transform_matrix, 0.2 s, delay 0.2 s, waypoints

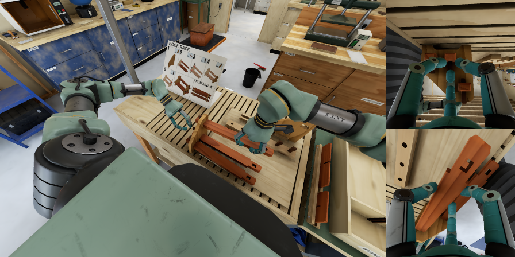R 422 11 160, 7 0 -100, -100 3 -7, 41, tips 0 -35 147, 20 15 144, -20 15 144. L 409 301 74, -2 -77 -64, 87 29 -39, 19, tips 0 18 146, 15 -9 147, -15 -9 146. Base. Camera 87 45 616, 48 33 -81, 57 -82 0
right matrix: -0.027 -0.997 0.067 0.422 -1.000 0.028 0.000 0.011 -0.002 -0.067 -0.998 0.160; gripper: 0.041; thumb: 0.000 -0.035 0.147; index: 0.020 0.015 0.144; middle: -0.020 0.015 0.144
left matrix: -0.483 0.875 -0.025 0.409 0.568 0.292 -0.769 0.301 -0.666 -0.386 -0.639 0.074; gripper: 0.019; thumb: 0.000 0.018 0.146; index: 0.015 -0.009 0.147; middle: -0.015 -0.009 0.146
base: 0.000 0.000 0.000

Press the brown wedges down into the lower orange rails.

right matrix: -0.026 -0.997 0.068 0.422 -1.000 0.026 0.000 0.011 -0.002 -0.068 -0.998 0.160; gripper: 0.026; thumb: 0.000 -0.021 0.143; index: 0.018 0.005 0.142; middle: -0.021 0.008 0.143
left matrix: -0.483 0.875 -0.024 0.407 0.569 0.293 -0.768 0.275 -0.665 -0.385 -0.640 0.080; index: 0.015 -0.009 0.146; middle: -0.014 -0.008 0.146
